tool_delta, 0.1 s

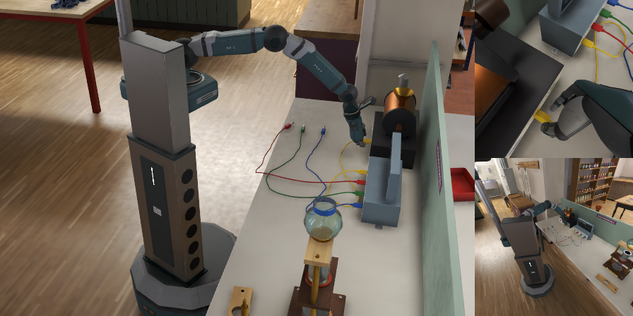R 492 1133 1872, 45 71 54, -15 65 -74, 16, tips 15 25 124, 15 68 125, 6 44 66. Base. Camera 1970, -1 54 84, 100 2 0

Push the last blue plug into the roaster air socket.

R488494477501496488499t500500500i500500500m500500505 B500500500
